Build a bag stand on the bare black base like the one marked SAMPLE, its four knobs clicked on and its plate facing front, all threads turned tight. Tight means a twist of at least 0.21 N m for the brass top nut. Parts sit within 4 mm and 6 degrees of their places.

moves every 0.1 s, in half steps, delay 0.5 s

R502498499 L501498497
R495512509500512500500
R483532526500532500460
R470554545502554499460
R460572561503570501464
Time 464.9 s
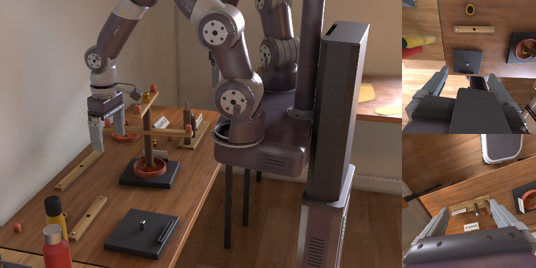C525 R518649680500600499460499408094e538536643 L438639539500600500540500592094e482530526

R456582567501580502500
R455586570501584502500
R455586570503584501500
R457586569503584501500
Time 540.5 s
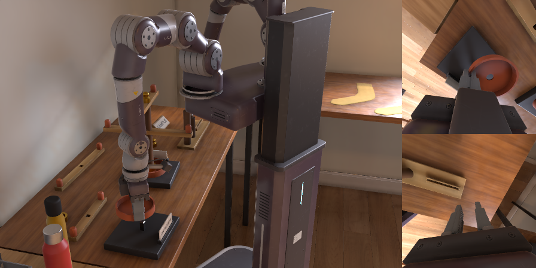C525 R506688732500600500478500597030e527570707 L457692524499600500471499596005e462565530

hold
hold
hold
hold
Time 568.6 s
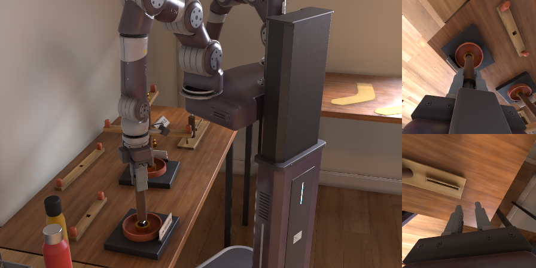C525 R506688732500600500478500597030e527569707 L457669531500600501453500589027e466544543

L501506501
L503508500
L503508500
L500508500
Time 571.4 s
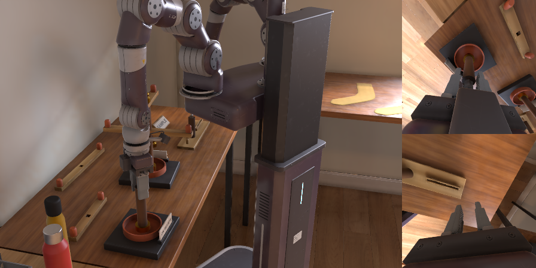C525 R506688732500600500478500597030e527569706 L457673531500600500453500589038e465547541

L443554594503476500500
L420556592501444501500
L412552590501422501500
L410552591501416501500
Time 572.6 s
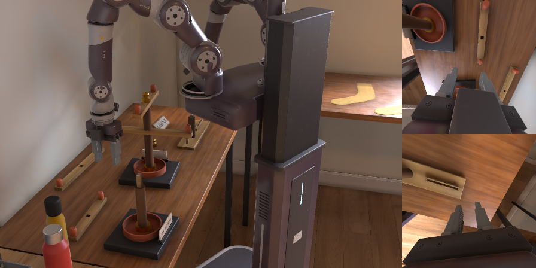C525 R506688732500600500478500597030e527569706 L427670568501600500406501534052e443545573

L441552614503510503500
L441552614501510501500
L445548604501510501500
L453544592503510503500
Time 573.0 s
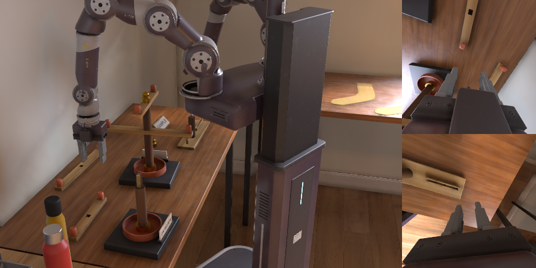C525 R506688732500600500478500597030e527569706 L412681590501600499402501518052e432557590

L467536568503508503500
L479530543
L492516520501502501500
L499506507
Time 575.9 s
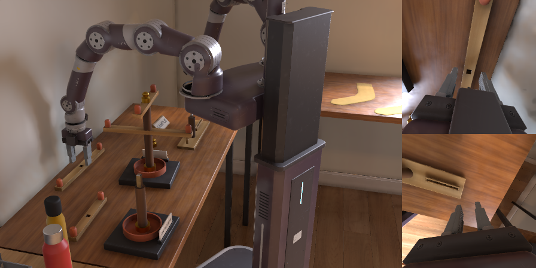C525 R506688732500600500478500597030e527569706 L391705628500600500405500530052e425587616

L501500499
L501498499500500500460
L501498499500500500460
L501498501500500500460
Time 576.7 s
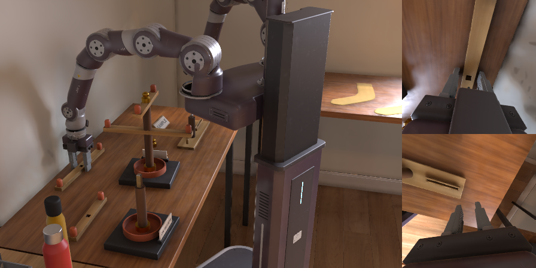C525 R506688732500600500478500597030e527569706 L391710628500600500405500530029e425593616

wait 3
L506474484
L514448464
L523430434
L533430411
L537432395
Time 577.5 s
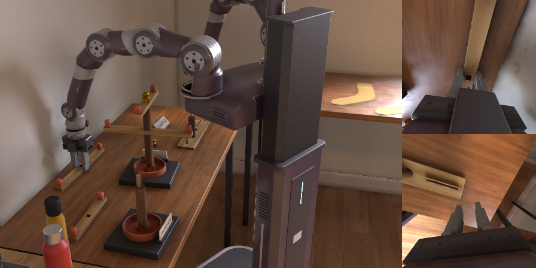C525 R506688732500600500478500597030e527569706 L391710628500600500405500530028e425593616

L540438389
L541444388
L544444388
L547444391
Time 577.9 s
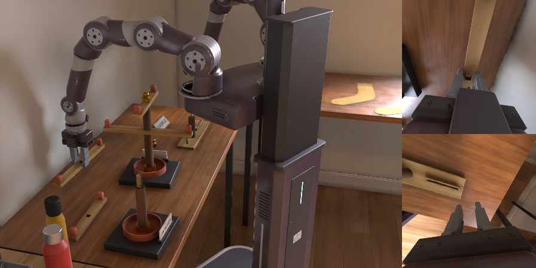C525 R506688732500600500478500597030e527569706 L394700618499600500405499530028e425583611

L551444392
L557444394
L563442400
L570442404
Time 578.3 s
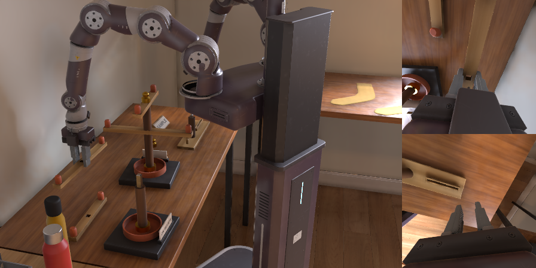C525 R506688732500600500478500597030e527569706 L401688596500600501405499530028e427567596

L577442405
L581444409
L586444416501500499500
L590444420
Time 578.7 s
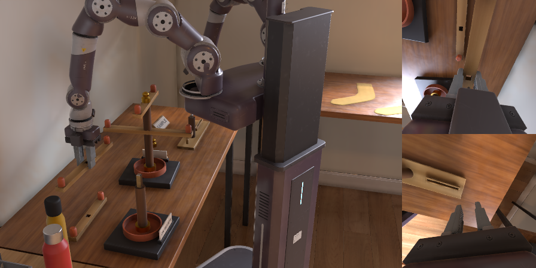C525 R506688732500600500478500597030e527569706 L412677574499600501405499530028e434555580

L593446423
L596450423
L597456421
L592470427
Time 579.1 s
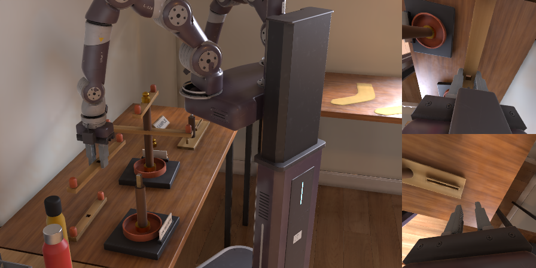C525 R506688732500600500478500597030e527569706 L427666555499600501405499530028e447544566

L581488436
L558510455
L534524475
L514520491
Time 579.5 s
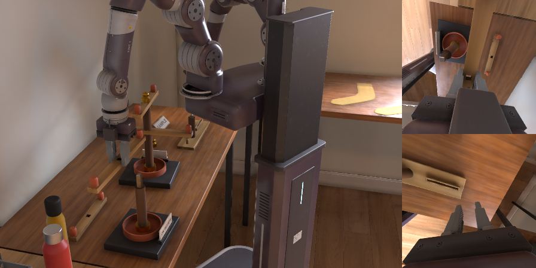C525 R506688732500600500478500597030e527570707 L445655539499600502405498530028e464535558

L506508497
hold
hold
hold
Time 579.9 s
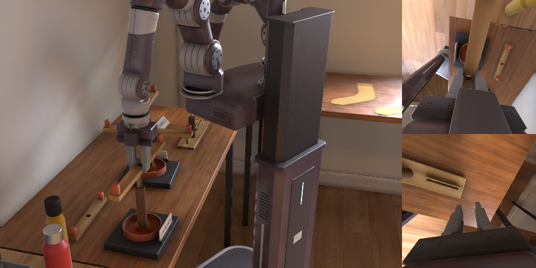C525 R506688732500600500478500597030e527570707 L459654528499600502405499530028e474533551

hold
hold
hold
hold
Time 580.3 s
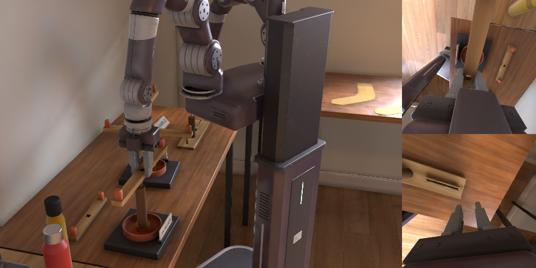C525 R506688732500600500478500597030e527569707 L460657527500600501405500530028e474535549

L500498503
L497500506
L495502509
L496502510
L496500510
L495500509
L493502510
L495502512
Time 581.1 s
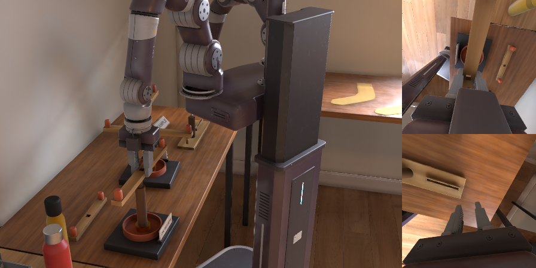C525 R506688732500600500478500597030e527569707 L460657528500600501405500530028e474535549

L496502510
L499504504
L501506501
L503506500
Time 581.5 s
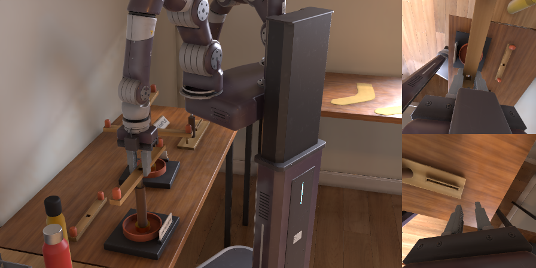C525 R506688732500600500478500597030e527569706 L458657529500600501405500530028e473535550

L503506500
L501508499
L500508500
L501510501
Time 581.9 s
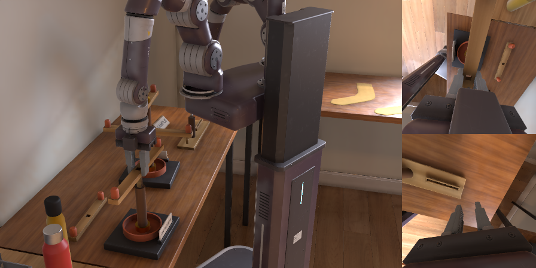C525 R506688732500600500478500597030e527569706 L457658531500600501405500530028e471536550

L503510500
L503510500
L503510500
L501510501
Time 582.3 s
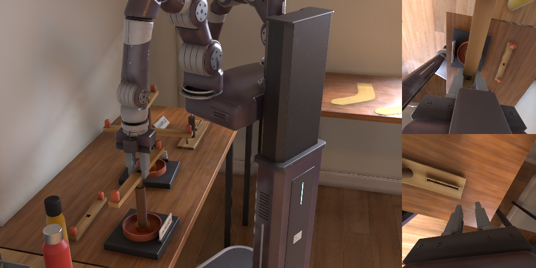C525 R506688732500600500478500597030e527569707 L457660531500600501405500530028e470537549

L501510501
L501510501
L503510500
L501508499
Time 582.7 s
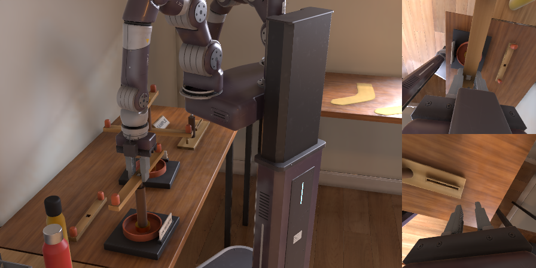C525 R506688732500600500478500597030e527569707 L457663531500600501405500530028e469539547

L503508500
L501510501
L501508501
L503504500
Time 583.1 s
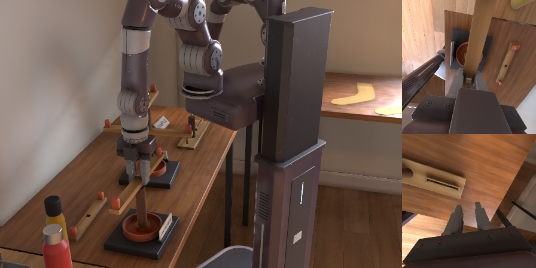C525 R506688732500600500478500597030e527569707 L457666531500600501405500530028e468541546

L503500500
hold
L501500501500502500500
hold
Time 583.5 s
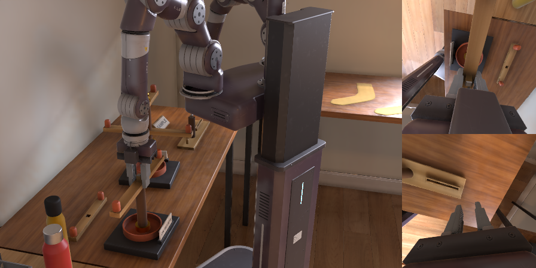C525 R506688732500600500478500597030e527569707 L457668531500600501405500530028e467543544

L501500501500500500510
hold
L501502499
L501500499
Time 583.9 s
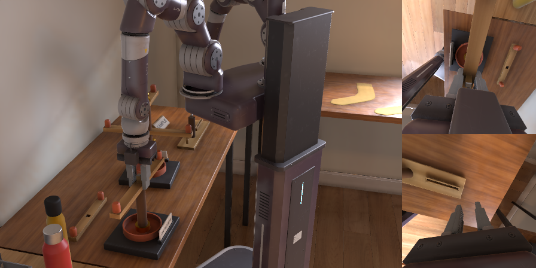C525 R506688732500600500478500597030e527569707 L457668531500600501405500530028e467544544

hold
hold
hold
hold
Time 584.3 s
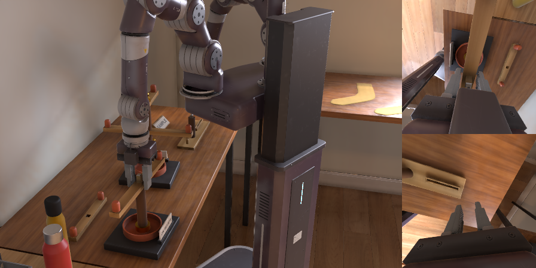C525 R506688732500600500478500597030e527570707 L457669531500600501405500530038e467544544

L501480501
L501454501500500500514
L501416501
L499392513500504500500
L488402551500514500500
L477430593500526500500
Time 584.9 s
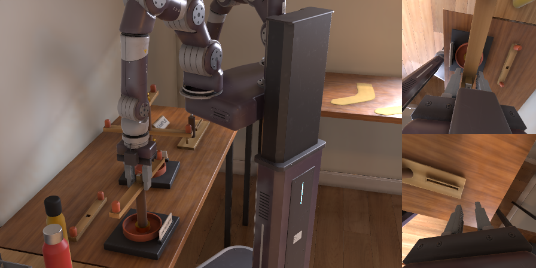C525 R506688732500600500478500597030e527569707 L457669531500600501405500530038e467544544

L469448616500532500500
L468456623503534500500
L468456623503534500500
L470456624503534500500
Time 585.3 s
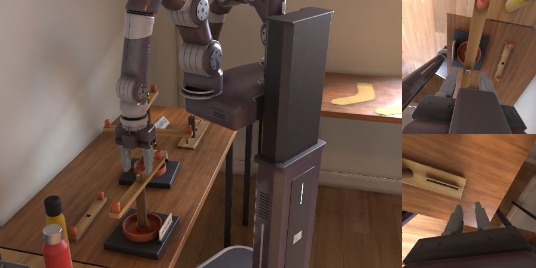C525 R506688732500600500478500597030e527569706 L457654532500600500405500531052e473532554

L470456624503534500500
L470456624504534501500
L467456624504534501500
L472458621504536501500
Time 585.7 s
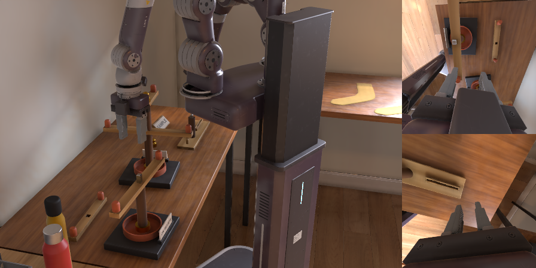C525 R506688732500600500478500597030e527569706 L451642553500600499413501549052e477523573

L499468619504542498500
L531480616504548498500
L564492611503554500500
L582498603504558501500
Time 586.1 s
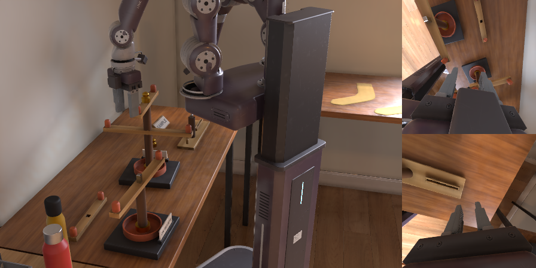C525 R506688732500600500478500597030e527569706 L444633578500600499427501569052e484519587

L592502601504560498500
L589508601504556498500
L576530600503532497500
L563554602503508497500
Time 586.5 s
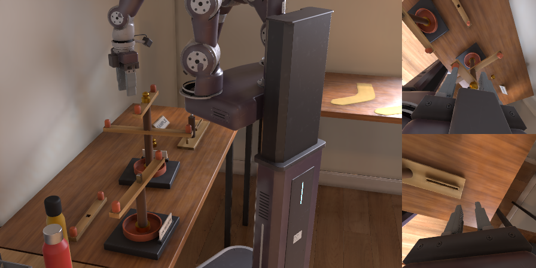C525 R506688732500600500478500597030e527569706 L444626603500600499450502587052e489517593

L552570603503490497500
L546576600504480498500
L545578599504476498500
L548580599504474498500
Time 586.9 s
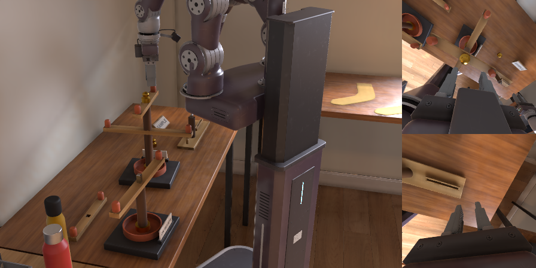C525 R506688732500600500478500597030e527569706 L461627623499600499488501599052e495517594

L546578597504476498500
L546580597504476498500
L543580597504476498500
L543580597503476500500
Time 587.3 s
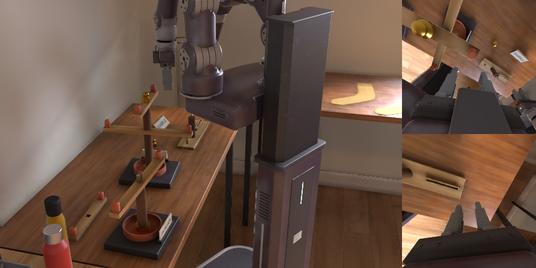C525 R506689733500600500478500597030e527569706 L471640644499600498486502599052e488522614

L540574592503478500500
L536566579504480501500
L523552557504484498500
L513540536504490498500
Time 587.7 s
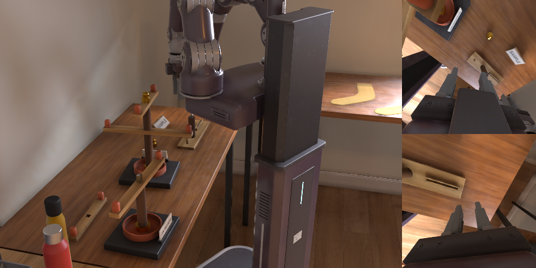C525 R506688733500600500478500597030e527569706 L481656664500600498469501595052e488535637

L503522517
hold
hold
hold
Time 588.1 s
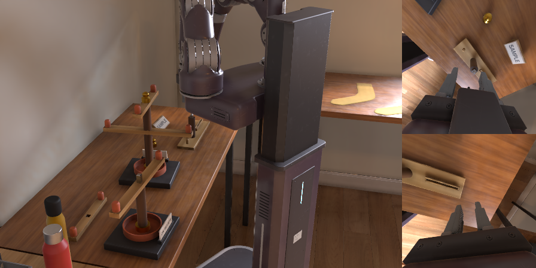C525 R506689733500600500478500597030e527569706 L488671683499600499454501589052e492551653

L500500497500500500500
hold
hold
hold
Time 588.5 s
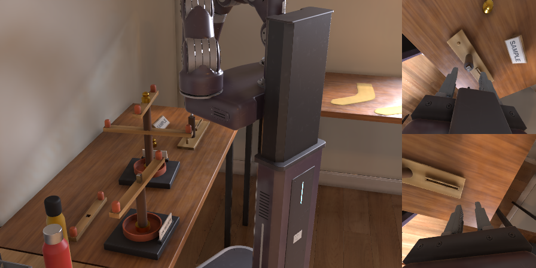C525 R506689733500600500478500597030e527569706 L490677688500600500450500587052e493557657

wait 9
L498526496
L498554496
L500570497
L499566499
L499550499
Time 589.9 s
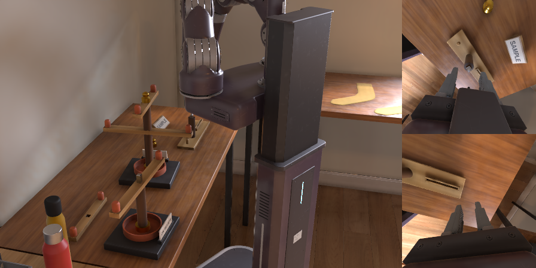C525 R506689733500600500478500597030e527569706 L490677688500600500450500587052e493557657

L500530497
L500516497
L500506497
L500502497
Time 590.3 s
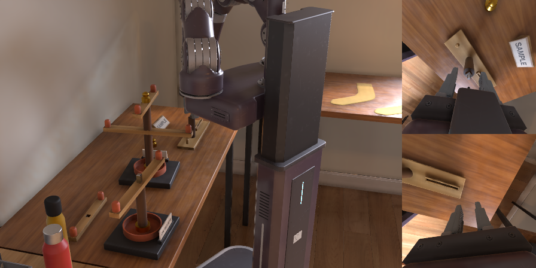C525 R506688733500600500478500597030e527569706 L490686688500600499450501587052e492565660

hold
L500498497500500500460
L500498497500500500460
L501498499500500500460
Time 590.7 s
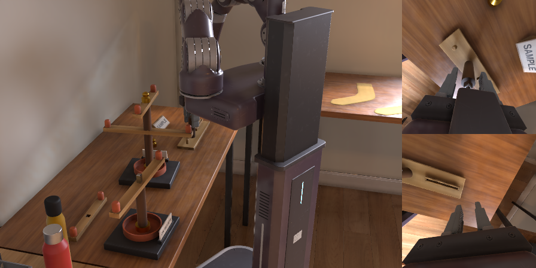C525 R506689733500600500478500597030e527569706 L490694688500600500450500587052e492572663

L501498499500500500473
hold
hold
hold
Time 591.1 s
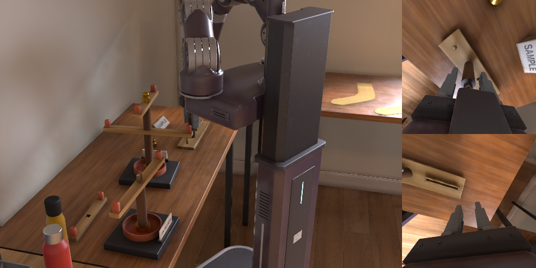C525 R506689733500600500478500597030e527569706 L490695688500600500450500587050e492572663

hold
L500480497
L498454496
L495414493
L491384489
L478372477
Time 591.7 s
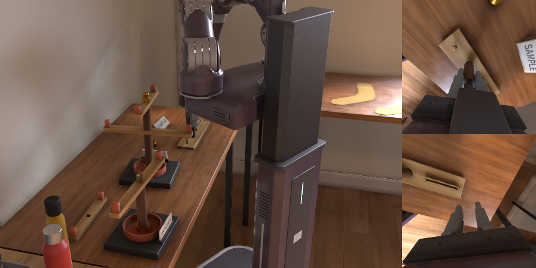C525 R506689733500600500478500597030e527569706 L490694688500600500450500587027e492572663

L462378462
L441394443500502500500
L423414427
L412440416
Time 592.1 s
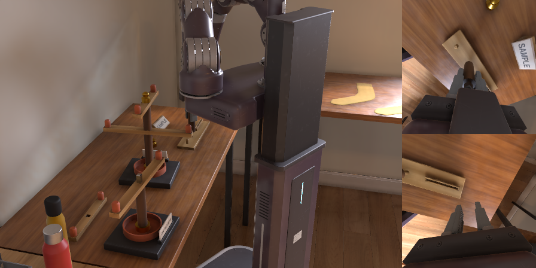C525 R506689733500600500478500597030e527569706 L489686688500600500450500587027e492564660

L403460410
L401478406
L400486405
L399490404
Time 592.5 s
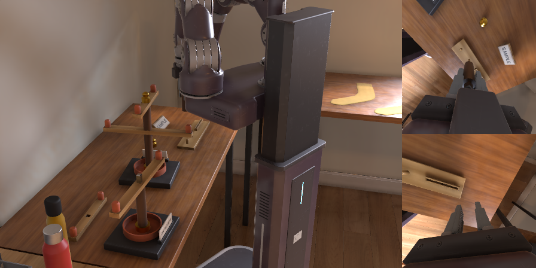C525 R506689733500600500478500597030e527569706 L482661681500600501451499587027e488543646

L400490402
L401488401497502503500
L405488396
L416488390
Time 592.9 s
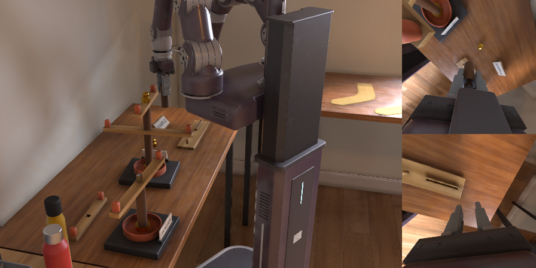C525 R506688733500600500478500597030e527569706 L463652663501600501451499587027e478534632

L429488383
L447488372
L466488365
L492486362497502500500
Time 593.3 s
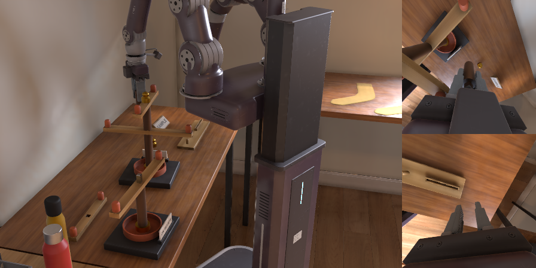C525 R506688733500600500478500597030e527569706 L442650644501600501452499588027e467532620

L513486362
L530488364
L541490367
L549490368
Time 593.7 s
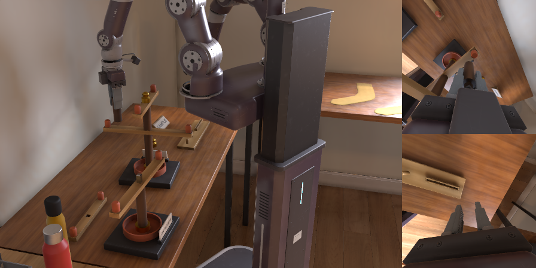C525 R506688732500600500478500597030e527569706 L427648621500600501452499588027e461531606

L551488368
L551488368
L553490369
L553490369496502499500
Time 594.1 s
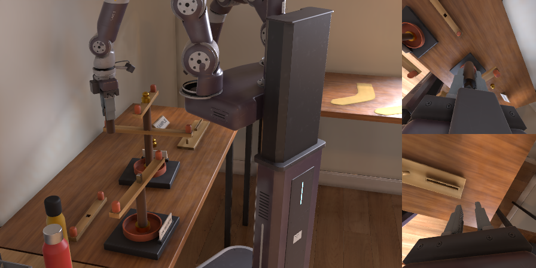C525 R506688732500600500478500597030e527569706 L428645593500600502453499588027e463528591

L551492371
L549496379
L545502392
L534508419
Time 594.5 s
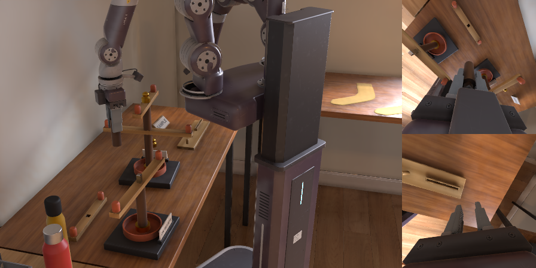C525 R506688732500600500478500597030e527569707 L438643567500600502453498588027e470526578

L523512445
L512510473
hold
L503498500500500500500
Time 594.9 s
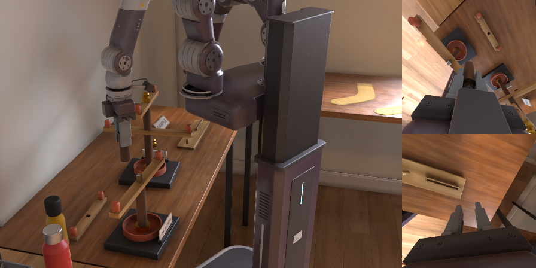C525 R506688732500600500478500597030e527570707 L448642541500600501454499589027e475526566

hold
hold
hold
hold
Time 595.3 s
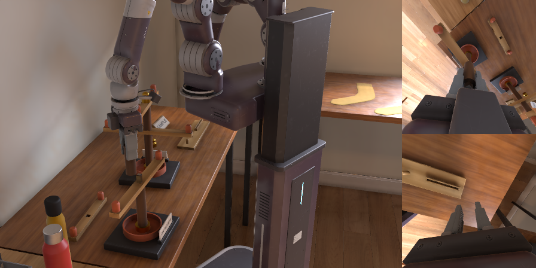C525 R506688732500600500478500597030e527569707 L452644529500600500454500589027e476529559

hold
hold
L503498503
hold
hold
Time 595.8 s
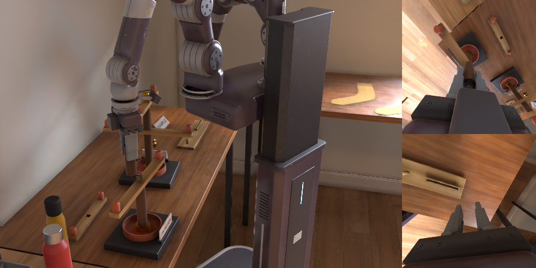C525 R506688732500600500478500597030e527569707 L452644529500600500454500589027e476529559

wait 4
L504500501
L509500502
L512500505
L512500505
L512500505
L512500505
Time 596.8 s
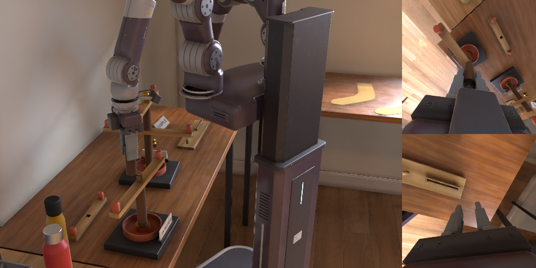C525 R506688732500600500478500597030e527569707 L452644529500600500454500589027e476529559

L513502507
L513502507
L512502505
L509502502
